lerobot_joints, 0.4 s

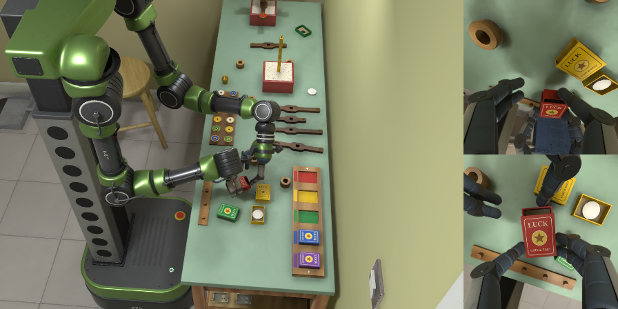R joints -9 -8 117 43 -107 84, 405 -91 828, 16 7 -98, 43 -91 0, 43, tips 0 -31 146, 12 29 146, -12 29 146. L joints -20 11 92 41 -85 147, 457 -36 825, -36 -16 -92, 43 -90 -1, 53, tips 0 36 145, 12 -34 147, -12 -34 147. Torso joints 610. Base. Camera 481 -1127 2259, -5 63 -77, 100 7 0
{"right_j1.pos": -8.9, "right_j2.pos": -8.0, "right_j3.pos": 116.7, "right_j4.pos": 43.0, "right_j5.pos": -106.9, "right_j6.pos": 83.8, "right_grip.pos": 34, "right_thumb_x.pos": 0.0, "right_thumb_y.pos": -30.8, "right_thumb_z.pos": 145.7, "right_index_x.pos": 11.5, "right_index_y.pos": 29.3, "right_index_z.pos": 146.2, "right_middle_x.pos": -11.5, "right_middle_y.pos": 29.4, "right_middle_z.pos": 146.2, "left_j1.pos": -20.3, "left_j2.pos": 11.3, "left_j3.pos": 91.7, "left_j4.pos": 41.4, "left_j5.pos": -85.4, "left_j6.pos": 147.4, "left_grip.pos": 42, "left_thumb_x.pos": 0.0, "left_thumb_y.pos": 35.9, "left_thumb_z.pos": 145.2, "left_index_x.pos": 11.5, "left_index_y.pos": -33.8, "left_index_z.pos": 146.9, "left_middle_x.pos": -11.5, "left_middle_y.pos": -33.9, "left_middle_z.pos": 146.9, "t1.pos": 609.5, "forward.pos": 0.0, "left.pos": 0.0, "turn_left.pos": 0.0}

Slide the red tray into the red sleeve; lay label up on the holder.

{"right_j1.pos": -8.9, "right_j2.pos": -7.8, "right_j3.pos": 116.6, "right_j4.pos": 43.0, "right_j5.pos": -106.8, "right_j6.pos": 83.7, "right_grip.pos": 23, "right_thumb_x.pos": 0.0, "right_thumb_y.pos": -21.2, "right_thumb_z.pos": 144.0, "right_index_x.pos": 11.5, "right_index_y.pos": 21.2, "right_index_z.pos": 144.8, "right_middle_x.pos": -11.5, "right_middle_y.pos": 22.4, "right_middle_z.pos": 145.4, "left_j1.pos": -21.2, "left_j2.pos": 10.4, "left_j3.pos": 93.0, "left_j4.pos": 41.4, "left_j5.pos": -85.4, "left_j6.pos": 148.2, "left_grip.pos": 41, "left_thumb_x.pos": 0.0, "left_thumb_y.pos": 34.9, "left_thumb_z.pos": 146.2, "left_index_x.pos": 11.5, "left_index_y.pos": -33.8, "left_index_z.pos": 146.9, "left_middle_x.pos": -11.5, "left_middle_y.pos": -33.8, "left_middle_z.pos": 146.9, "t1.pos": 609.6, "forward.pos": 0.0, "left.pos": 0.0, "turn_left.pos": 0.0}
